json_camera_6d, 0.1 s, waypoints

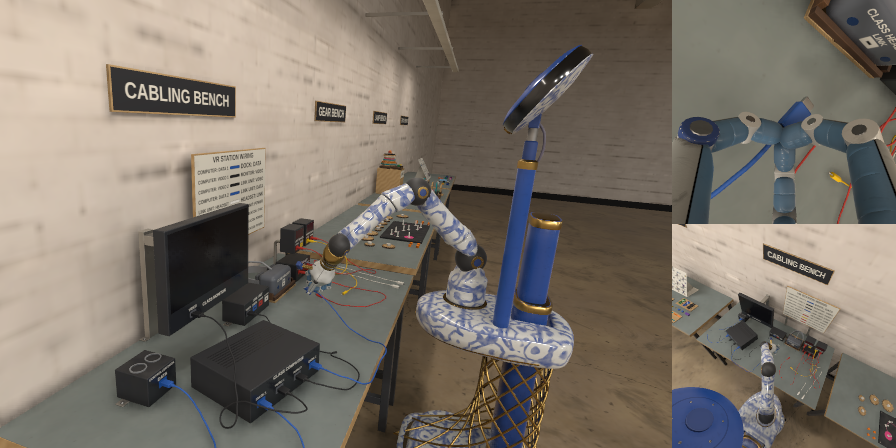R -90 242 1509, -41 68 61, 39 -48 79, 1, tips 0 -10 133, 4 2 130, -8 5 133. Base. Camera 702, 6 -97 -24
{"arm": {"position": [-0.090, 0.242, 1.509], "rotation": [-0.829, -0.555, 0.070, 0.385, -0.475, 0.791], "gripper": 0.001, "thumb": [0.000, -0.010, 0.133], "index": [0.004, 0.002, 0.130], "middle": [-0.008, 0.005, 0.133]}, "base": [0.000, 0.000, 0.000]}

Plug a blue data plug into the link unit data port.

{"arm": {"position": [-0.146, 0.259, 1.464], "rotation": [-0.845, -0.527, -0.094, 0.216, -0.495, 0.842], "gripper": 0.002, "thumb": [0.000, 0.005, 0.121], "index": [-0.011, -0.006, 0.116], "middle": [0.009, -0.006, 0.117]}, "base": [0.000, -0.001, 0.000]}
